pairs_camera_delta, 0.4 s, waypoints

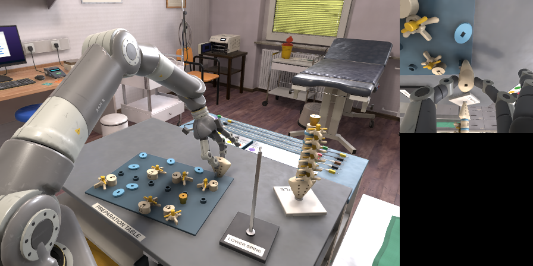R 70 98 1053, 37 90 23, 49 -40 77, 29, tips 0 -28 175, 30 115 165, 0 24 177, -30 114 165. Base. Camera 1405, 1 -90 -43

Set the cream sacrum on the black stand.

position x=+1 y=-52 z=-29 grip=-15 thumb thumb_x=+0 thumb_y=+14 thumb_z=-4 index index_x=+0 index_y=-13 index_z=+8 middle middle_x=+0 middle_y=-20 middle_z=-7 ring ring_x=+0 ring_y=-13 ring_z=+8 | base forward=+0 left=+0 turn_left=+0.0
